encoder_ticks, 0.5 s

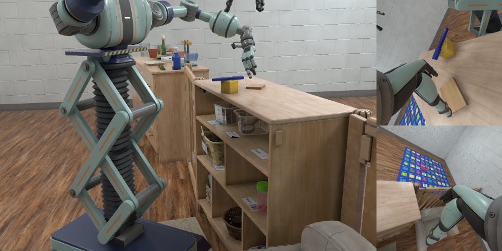R joints 115 11 -86 86 -103 91 -106, 567 47 1174, 0 0 -100, 100 0 0, 96, tips 15 -12 123, 21 106 124, 4 106 125, -13 107 122. L joints 37 97 -60 86 143 -58 -120, 411 563 879, 34 6 -94, -16 99 1, 64, tips 15 7 124, 15 -101 125, 6 -43 74, -10 -40 66. Torso joints 375. Camera 1054 -1187 1146, -48 83 -27, 87 49 -3
3352,2171,1070,3023,875,3078,845,96,15,-12,123,21,106,124,4,106,125,-13,107,122,2472,3152,1368,3032,3676,1391,684,64,15,7,124,15,-101,125,6,-43,74,-10,-40,66,375

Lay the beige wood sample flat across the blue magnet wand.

3352,2171,1070,3023,876,3078,845,96,15,-12,123,21,106,124,4,106,125,-13,107,122,2460,3093,1373,2957,3661,1352,632,72,15,12,123,15,-106,124,6,-44,74,-10,-40,67,375
